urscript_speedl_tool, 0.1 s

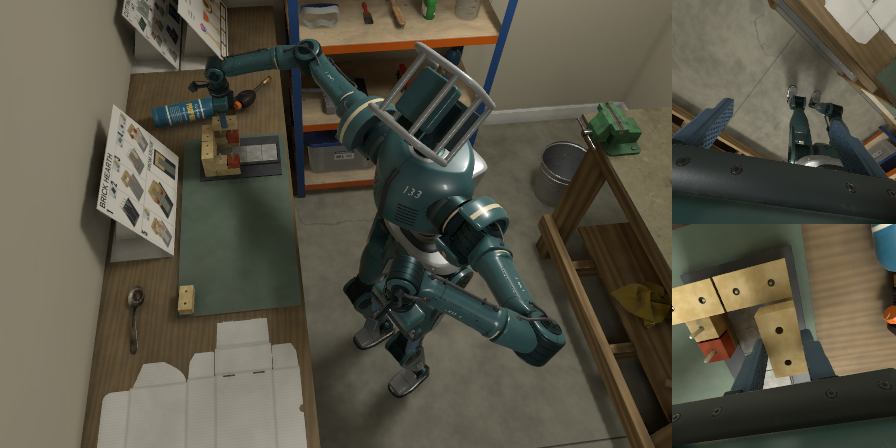R -353 1337 1422, -1 100 0, -13 0 99, 38. L 146 1101 541, 0 100 0, -56 0 83, 110. Base. Camera 1478, 2 80 59, 100 -2 0

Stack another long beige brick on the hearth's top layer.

speedl(in_tool([0.001, 0.001, 0.078, 0.00, 0.00, 0.00]), a=5) # right
rq_move(189) # right
speedl(in_tool([0.000, 0.000, 0.000, 0.00, 0.00, 0.00]), a=5) # left
rq_move(0) # left
set_base([0.000, 0.000, 0.00])
